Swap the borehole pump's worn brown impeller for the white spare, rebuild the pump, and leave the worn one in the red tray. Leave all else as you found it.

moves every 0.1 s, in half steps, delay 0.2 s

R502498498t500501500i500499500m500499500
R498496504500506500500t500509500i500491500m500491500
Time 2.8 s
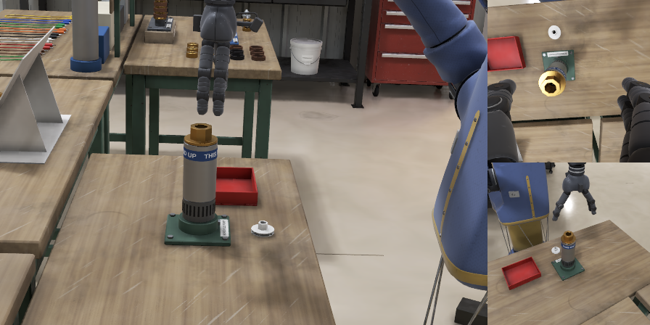C520 R491613639500600500490500400152t500408677i515590678m485590678e561517728

R492494512500514500500t500512500i500488500m500488500e502498502
R482496526500536500500t500511500i500489500m500489500e506496504
R473504541500562500500t500508499i500490499m500490499e492508520
R471524543500576500500t500507500i500489500m500489500e467530533
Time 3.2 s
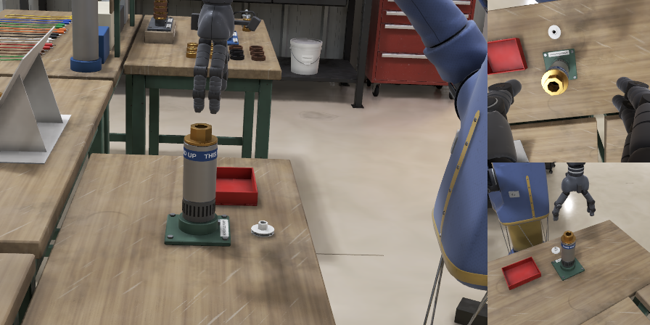C520 R488612642500600500477500403136t500420677i515578679m485578679e562516729

R477546534500580500500t500506500i500490500m500490500
R488550516502566500500t500506500i500496500m500496500e460540525
R498536504502542500500t500507500i500497500m500497500e486514506
R504518496502520502500t500505501i500493500m500493500e502498496
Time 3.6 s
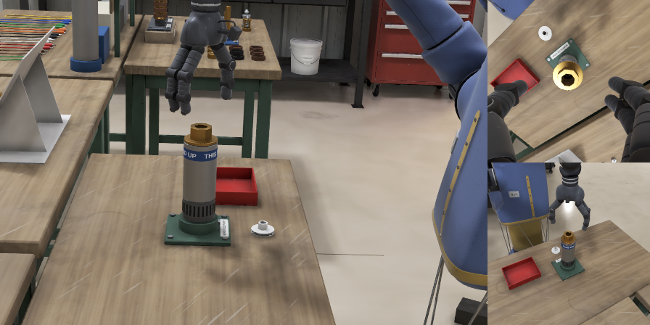C520 R483621650501600500429500429117t500428677i515567678m485567678e555523736

R506504496500506502500t500499500i500498500m500498500e502498498
Rt500499500i500499500m500499500
Rt500514500i500491500m500491500
Rt500502500i500502500m500502500
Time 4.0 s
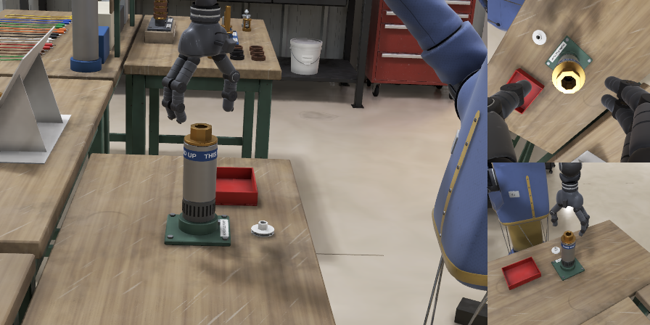C520 R483623649500600500423500436111t500430677i515564678m485564678e556522736

Rt500500499
Rt500494499
R504496496
hold
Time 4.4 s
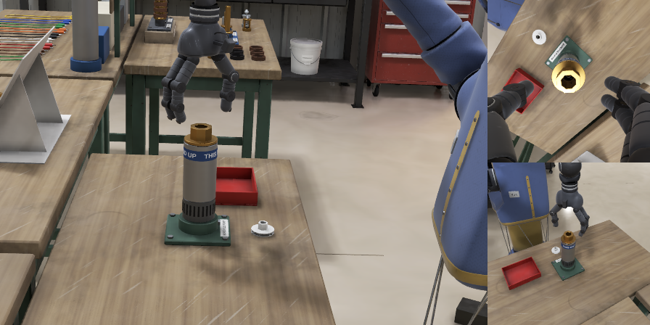C520 R483623650500600500423500436109t500434677i515565679m485565679e556522736

hold
R502498496
hold
Rt500506500i500497500m500497500
R502506498500504500500t500514500i500489500m500489500
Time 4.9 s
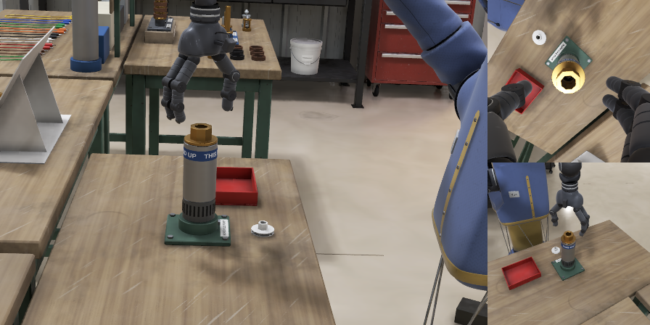C520 R483623649500600500423500436110t500433677i515566678m485566678e556522736

R502518498500510500500
R502536500500524500500t500508500i500489500m500489500
R502550500500534500500t500503500i500490500m500490500
R502562498500542500500t500502500i500496500m500496500e460542515
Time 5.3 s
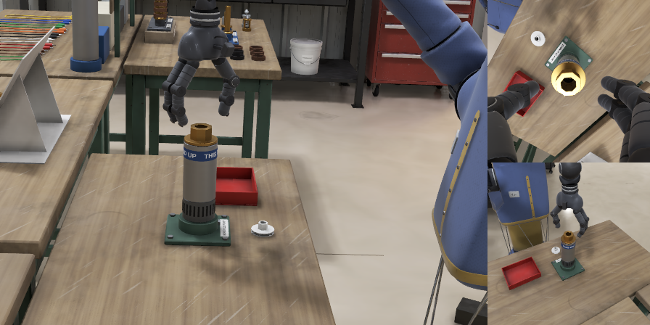C520 R483627649500600500418500443087t500446677i515555678m485555678e553525738

R504564498500546500500t500504500i500495500m500495500
R504552498500536500500t500499500i500495500m500495500
R504542500500524500500t500509499i500487498m500487498
R502528498500512500500t500505500i500495500m500495500
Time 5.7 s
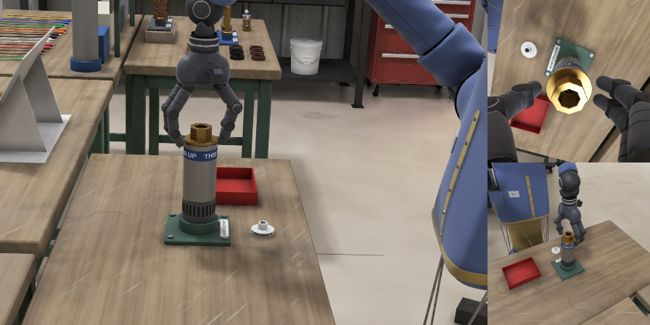C520 R484641650500600500404500471078t500448677i515548678m485548678e545534741

R502518496i500495500m500495500
Rt500505500i500501500m500501500
R504500498t500505500i500501500m500501500
Rt500505500
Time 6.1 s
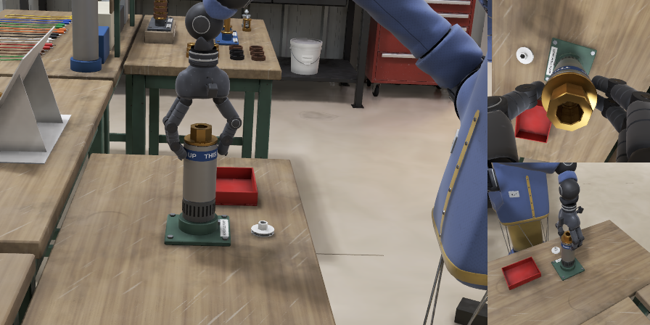C520 R483645650500600500403500476067t500454677i515543678m485543678e542537742

Rt500511498i500489499m500489499
Rt500523494i500478496m500478496
Rt500533490i500470493m500470493
Rt500533490
R502498498500496500500t500534489i500471493m500471493
R502498498500472500500e506492490
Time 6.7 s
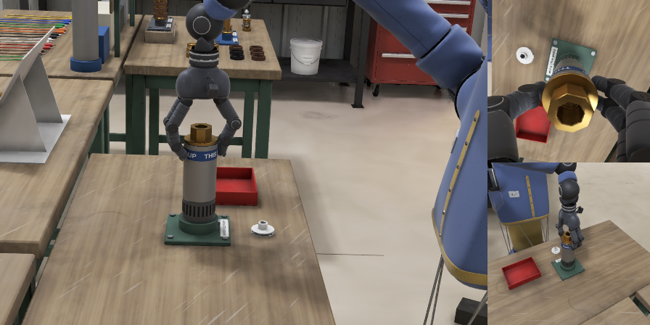C520 R484645650500600500403500476062t500458676i515541678m485542678e542537742

R502498498500442500500m500471493
R502498500502418500500
R500498500500406500500e520472480
R500498498500400500500
